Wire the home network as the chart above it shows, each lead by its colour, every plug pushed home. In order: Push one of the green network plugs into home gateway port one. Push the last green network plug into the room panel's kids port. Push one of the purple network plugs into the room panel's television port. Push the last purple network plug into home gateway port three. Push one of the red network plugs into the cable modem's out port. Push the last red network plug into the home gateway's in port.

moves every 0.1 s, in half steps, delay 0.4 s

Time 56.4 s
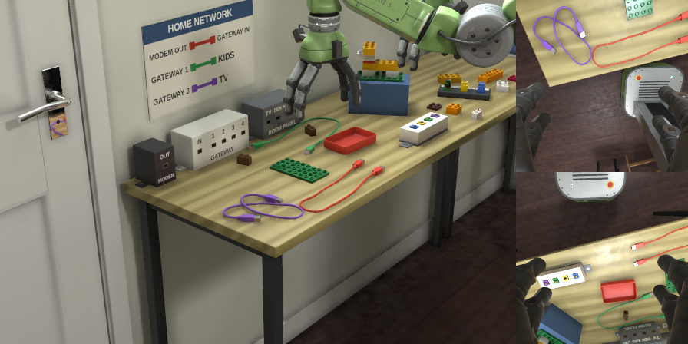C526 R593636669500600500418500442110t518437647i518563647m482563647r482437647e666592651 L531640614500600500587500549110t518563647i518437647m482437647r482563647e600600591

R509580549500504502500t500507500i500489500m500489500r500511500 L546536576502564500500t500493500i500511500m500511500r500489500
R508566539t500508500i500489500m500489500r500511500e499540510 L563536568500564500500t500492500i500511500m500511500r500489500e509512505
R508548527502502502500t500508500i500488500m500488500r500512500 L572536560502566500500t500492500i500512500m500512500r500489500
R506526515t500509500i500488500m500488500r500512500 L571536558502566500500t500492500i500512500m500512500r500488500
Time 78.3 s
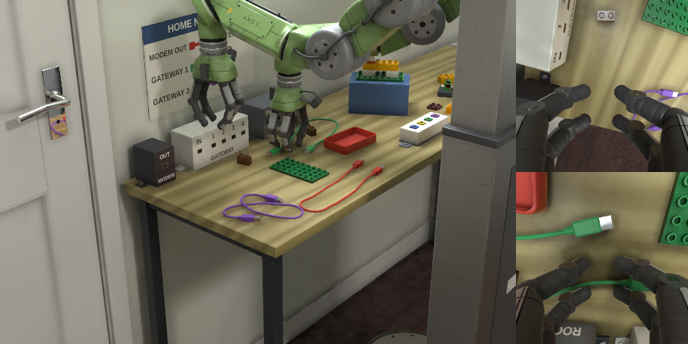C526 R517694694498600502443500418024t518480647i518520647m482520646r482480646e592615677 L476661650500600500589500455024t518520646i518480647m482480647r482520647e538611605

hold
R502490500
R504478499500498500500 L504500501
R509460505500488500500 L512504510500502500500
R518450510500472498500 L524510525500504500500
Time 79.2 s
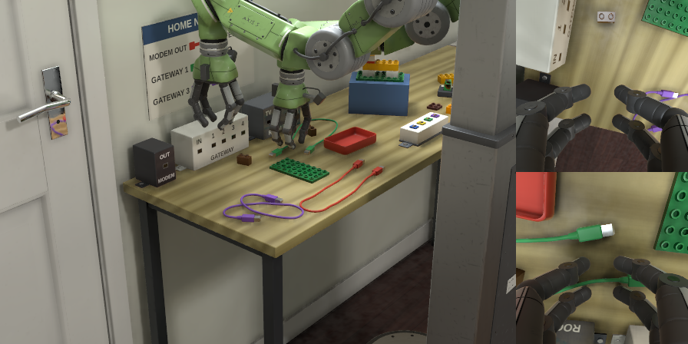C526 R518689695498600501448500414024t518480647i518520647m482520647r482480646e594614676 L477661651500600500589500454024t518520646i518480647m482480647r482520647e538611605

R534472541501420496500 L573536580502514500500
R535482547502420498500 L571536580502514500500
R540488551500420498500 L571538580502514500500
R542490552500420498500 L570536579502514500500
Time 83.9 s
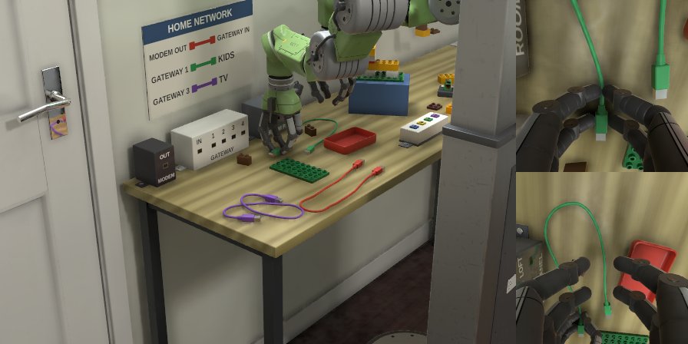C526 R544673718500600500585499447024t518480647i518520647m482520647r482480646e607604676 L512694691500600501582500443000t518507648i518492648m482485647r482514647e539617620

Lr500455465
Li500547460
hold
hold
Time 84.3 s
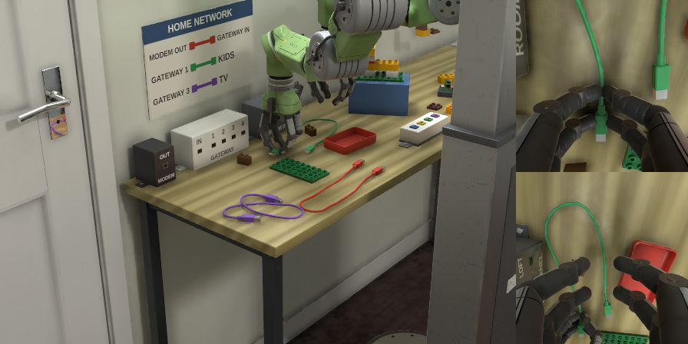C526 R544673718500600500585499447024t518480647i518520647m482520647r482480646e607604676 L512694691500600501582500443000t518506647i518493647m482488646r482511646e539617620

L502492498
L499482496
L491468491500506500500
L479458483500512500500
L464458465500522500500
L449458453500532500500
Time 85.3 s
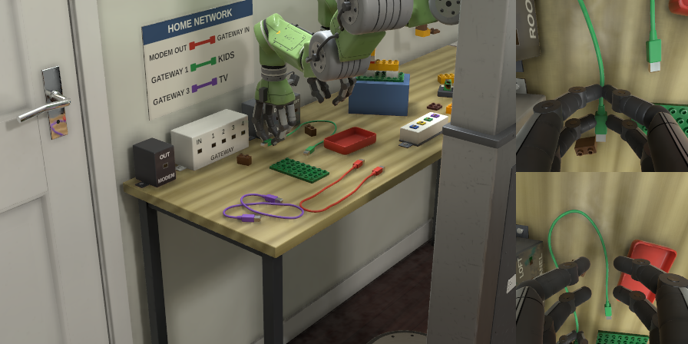C526 R544673718500600500585499447024t518480647i518520647m482520647r482480646e608604675 L505685685501600501573500432000t518506647i518494647m482488646r482511646e539616615

L486492486498510502500
L497496494
hold
hold
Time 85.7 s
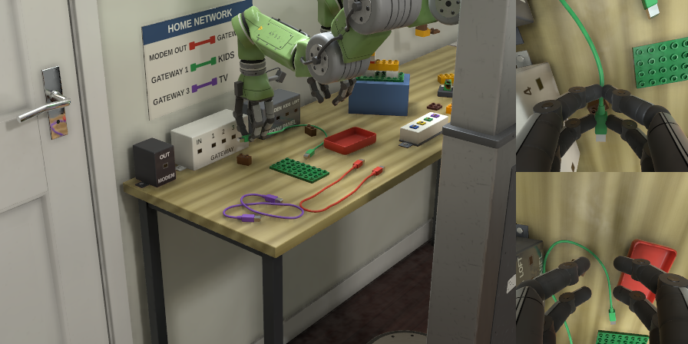C526 R544673718500600500585499447024t518480647i518520647m482520647r482480646e607604676 L495680676501600501557500418000t518506647i518494647m482488646r482511646e538615612

hold
hold
hold
hold
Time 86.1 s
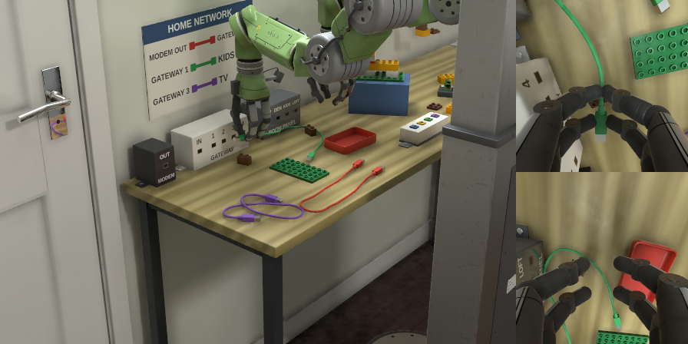C526 R544673718500600500585499447024t518480647i518520647m482520647r482480646e608604675 L494679675500600500555500417000t518506647i518493647m482488646r482511646e538615612

hold
hold
hold
hold
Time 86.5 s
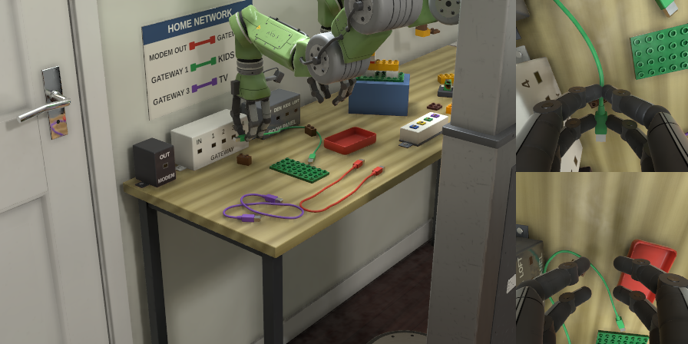C526 R544673718500600500585499447024t518480647i518520647m482520647r482480646e608604675 L494679675500600500555500417000t518506647i518493647m482488646r482511646e538615612

hold
hold
hold
hold
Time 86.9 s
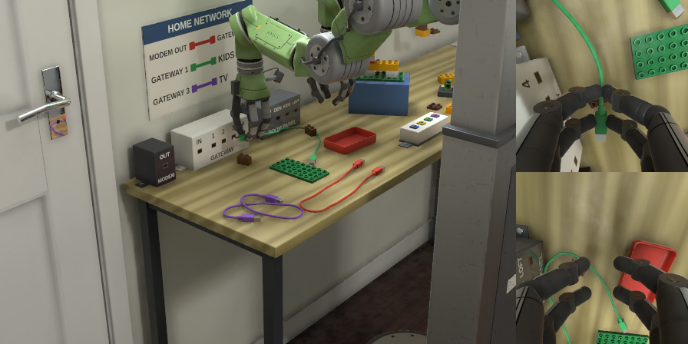C526 R544673718500600500585499447024t518480647i518520647m482520647r482480646e608604675 L494679675500600500555500417000t518506647i518493647m482488646r482511646e538615612

R492500487500494502500
R481504470500488502500
R469508442500482500500
R461510417500476500500
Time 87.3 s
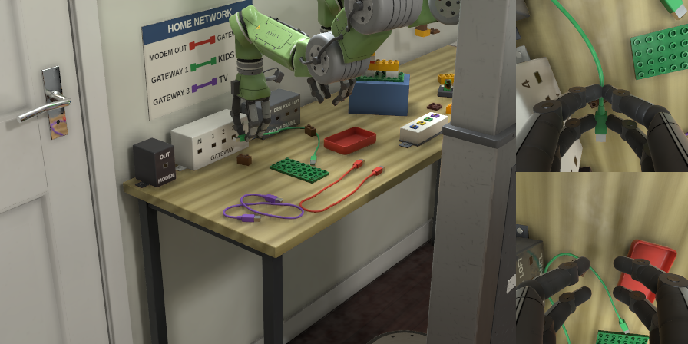C526 R544673718500600500585499447024t518480647i518520647m482520647r482480646e608604675 L494679675500600500555500417000t518506647i518493647m482488646r482511646e538615612

R461512401500472500500
R464516396500470502500
R472520395500470502500
R481522400498474500500
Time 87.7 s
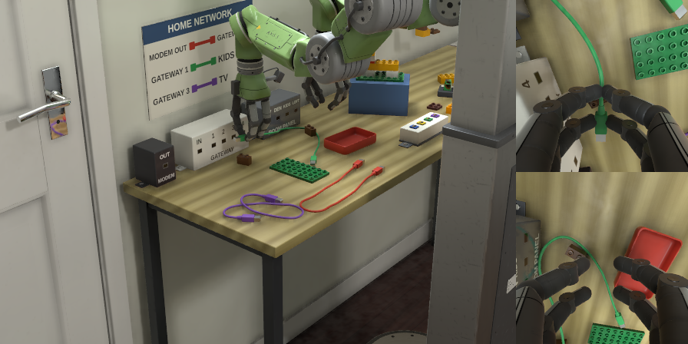C526 R538674708500600500591500458024t518480647i518520647m482520647r482480646e607605675 L494679675500600500555500417000t518506647i518493647m482488646r482511646e538615612

R490518421498480500500
R496514448498486500500
R500508474498492502500
hold
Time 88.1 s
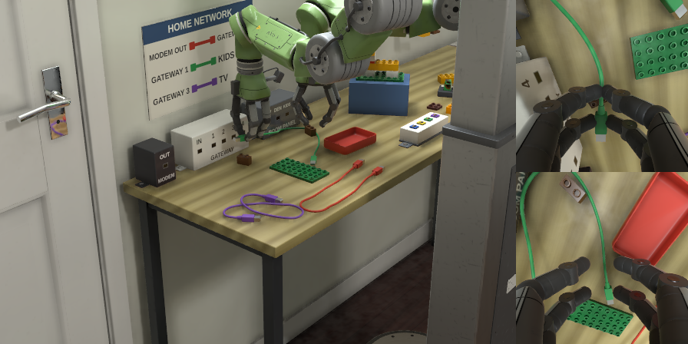C526 R532678687500600501597500477024t518480647i518520647m482520647r482480646e607606673 L494679675500600500555500417000t518506647i518493647m482488646r482511646e538615612

hold
hold
R502498500
R502500500
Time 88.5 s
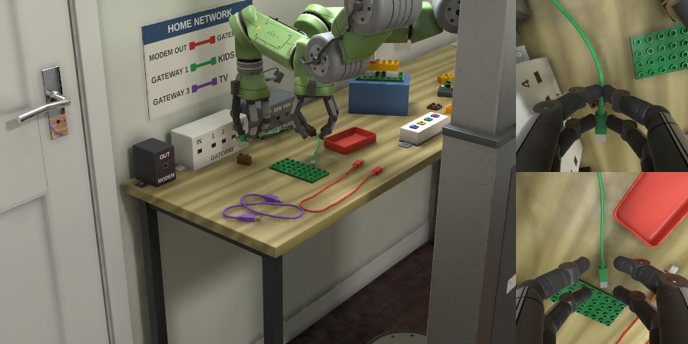C526 R531680680500600500599500484024t518480647i518520647m482520647r482480646e607607672 L494679675500600500555500417000t518505647i518493647m482488646r482511646e538615612

R502512498500498500500
R501526496
R501544496500496500500
R501552496500494500500
R502548498e492508501
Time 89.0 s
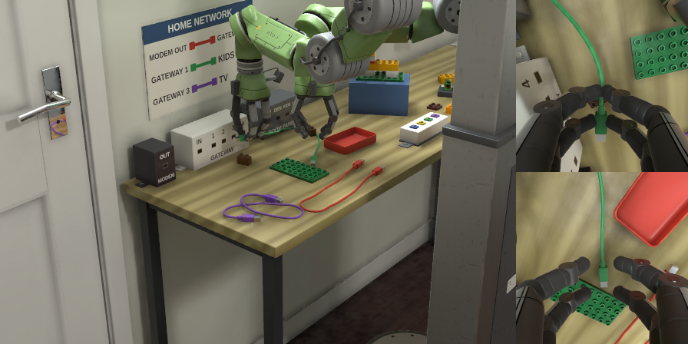C526 R531680680500600500599500484024t518480647i518520647m482520647r482480646e607607672 L494679675500600500555500417000t518505647i518493647m482488646r482511646e538615612

R502534498
R502522500
R502514500
hold
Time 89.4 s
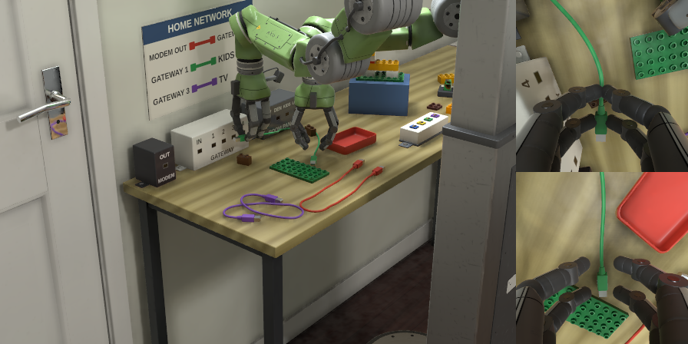C526 R531690679500600500599500487024t518480647i518520647m482520647r482480646e605610673 L494679675500600500555500417000t518505647i518493647m482488646r482511646e538615612

hold
R502498498
hold
Rt500504500i500497500m500497500r500502500
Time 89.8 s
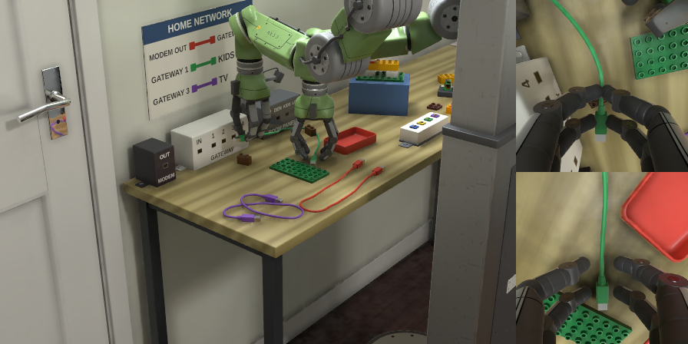C526 R531694679500600500599500487024t518480647i518520647m482520647r482480646e605611673 L494679675500600500555500417000t518505647i518493647m482488646r482511646e538615612

Rt500506500i500495500m500495500r500504500
Rt500506500i500495500m500495500r500504500
Rt500506500i500495500m500495500r500504500
Rt500506500i500495500m500495500r500504500
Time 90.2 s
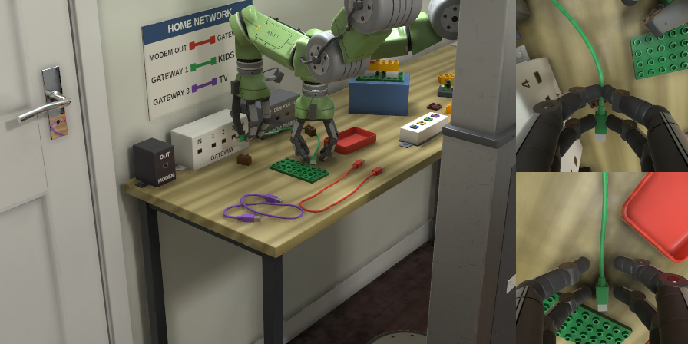C526 R531694679500600500599500487023t518481647i518520647m482520647r482480646e605611673 L494679675500600500555500417000t518505647i518493647m482488646r482511646e538615612

Rt500506500i500495500m500495500r500504500
Rt500506500i500495500m500499500r500502500
Rt500506500i500495500r500499500
Rt500506500i500494500r500499500
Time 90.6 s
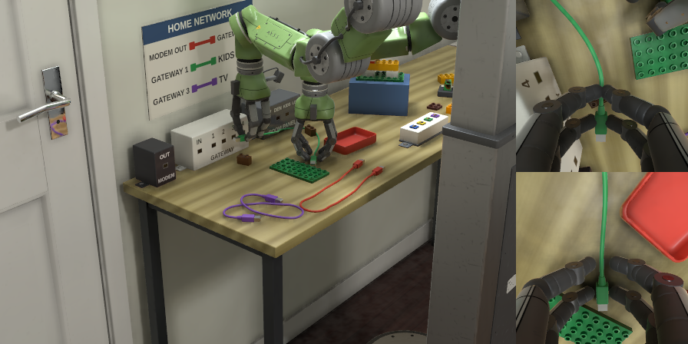C526 R531694679500600500599500487010t518488647i518514647m482514647r482484646e605611673 L494679675500600500555500417000t518505647i518493647m482488646r482511646e538615612

Rt500506499i500493500
R502500500i500492499
Rt500511495i500487494m500489496r500510496
Rt500525485i500468480m500470484r500529485
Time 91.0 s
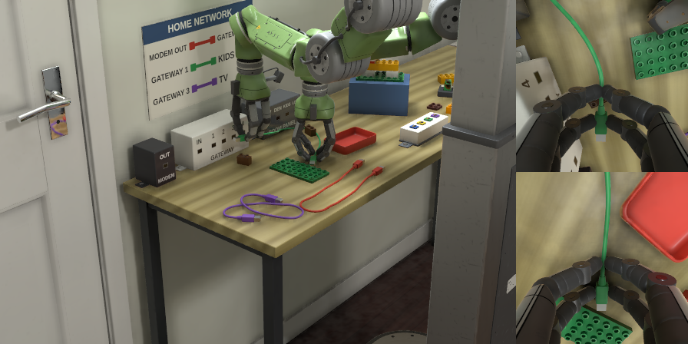C526 R531694679500600500599500487001t518494648i518510648m482514647r482485647e605611673 L494679675500600500555500417000t518505647i518493647m482488646r482511646e538615612

Rt500536475i500454464m500457470r500543471
Rt500538471i500451458m500454464r500546466
Ri500453459
Rt500535473i500454460
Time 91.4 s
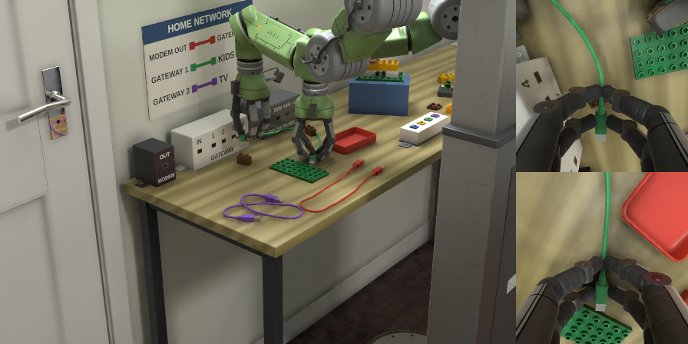C526 R531694679500600500599500487000t518494649i518509648m482512647r482486646e605611673 L494679675500600500555500417000t518505647i518493647m482488646r482511646e538615612

hold
R501490506500502500500 L502494502502504500500
R501476518500506500500 L505486503502508500500
R497454537500514502500 L509472509502516502500
R498434555502524502500 L516458514501524504500
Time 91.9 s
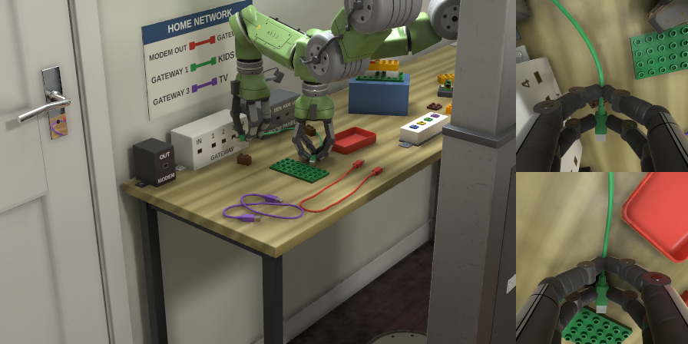C526 R531694679500600500599500487000t518498647i518507647m482511646r482488645e605611673 L494679675500600500555500417000t518505647i518493647m482488646r482511646e538615612

R494416570503532504500 L519446517503528504500
R489410576503538504500 L519444519503530504500
R487408579505540505500 L519444519503532504500
R489408578505542505500 L519444519501532504500e499494510
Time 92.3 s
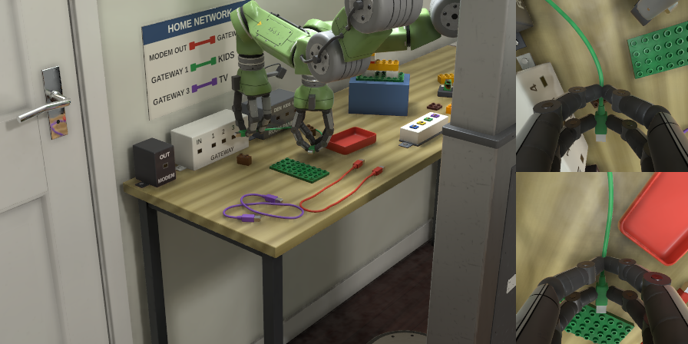C526 R530686686499600500597501478000t518498647i518507647m482511646r482488645e606609673 L495674677499600501546502411000t518505647i518493647m482488646r482511646e538614612

R492408580505542505500 L519444517501532504500
R492408580503540506500e474468518 L519444517501530504500e499496508
R492408580503540506500e471476523 L519444519503532504500e500486512
R496408580503542508500e470480527 L519444519501532504500e499490508
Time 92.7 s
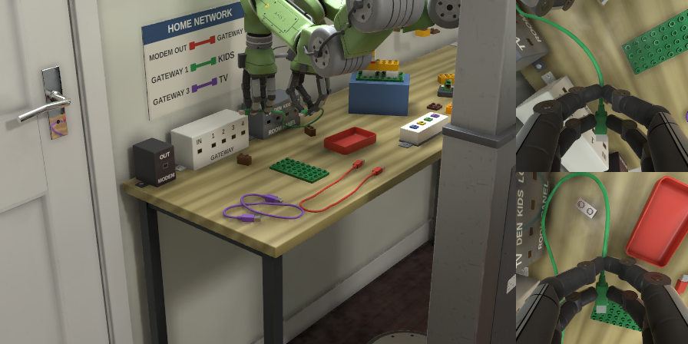C526 R528667703495600503588506452000t518498647i518507647m482511646r482488645e604604675 L499663681496600503525504403000t518505647i518493647m482488646r482511646e539612613

R499414573503542508500 L516448516501530504500
R501424561501542508500 L512454510501528504500
R499444536499544506500 L500462500501528504500
R497470509497548505500e491490507 L488476486499528504500
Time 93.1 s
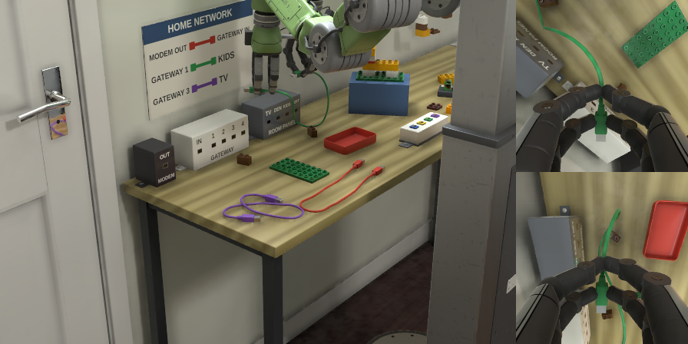C526 R526649719492599507570510429000t518498647i518507647m482511646r482488645e599599679 L503651685494600506503506400000t518505647i518493647m482488646r482511646e539610615

R498490486497552505500e499498496 L476486475499526504500
R500500474497554505500 L473492468498526502500
R505504469495556505500 L471492466498526502500
R507502467493556505500 L469490466498526502500
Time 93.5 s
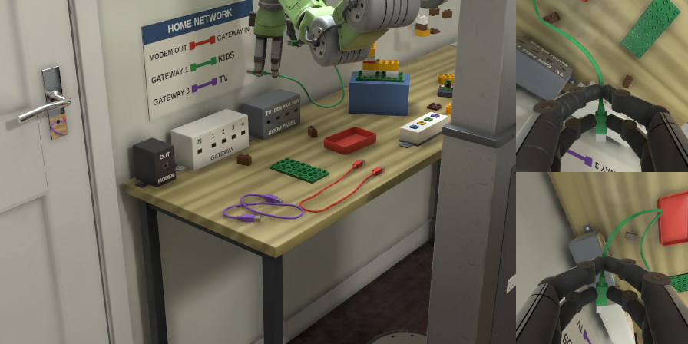C526 R526637728489599509543512411000t518498647i518507647m482511646r482488645e596596683 L503644686492599507483506402000t518505647i518493647m482488646r482511646e539608616

R511504468493556505500 L469490468499526504500
R511504468495556505500 L471492468499526504500e499498490
R511504468495558505500 L471492468497526505500e501494490
R509502468495558505500 L471492468497526505500e499492490
